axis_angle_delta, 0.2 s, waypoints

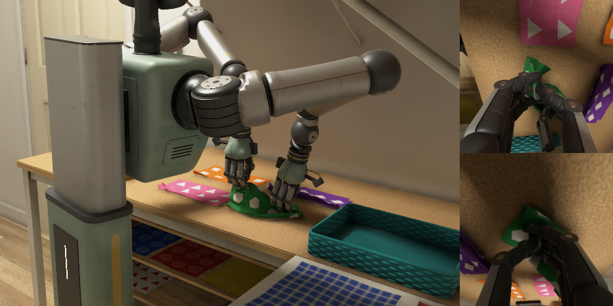R 446 -115 807, -3 20 -98, -99 -15 0, 0, tips 0 -5 143, 23 0 144, 0 12 148, -23 1 144. L 368 -13 865, 10 2 -99, 98 15 10, 0, tips 0 7 143, 23 -1 144, 0 -10 147, -23 -1 144. Base. Camera -649 -1022 1373, 66 69 -28, 73 -69 3

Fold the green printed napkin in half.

right position: 0.0 0.0 -0.2; thumb: 0.0 0.8 -0.4; index: 0.0 0.0 0.0; middle: 0.0 -1.0 -0.4; ring: 0.0 0.1 0.0
left position: 0.0 0.0 0.0; thumb: 0.0 -0.7 -0.3; index: 0.0 0.0 0.0; middle: 0.0 1.0 -0.3; ring: 0.0 -0.1 0.0
base: 0.0 0.0 0.0
